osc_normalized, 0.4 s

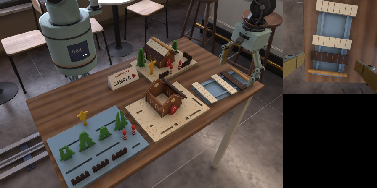R 872 507 60, -1 -1 -100, -99 11 1, 164. Base. Camera 1289 -323 723, -59 40 -70, 57 82 -1

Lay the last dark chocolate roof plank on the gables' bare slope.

[-0.002, 0.000, -0.018, 0.000, 0.000, 0.000, -0.87, 0.000, 0.000, 0.000]
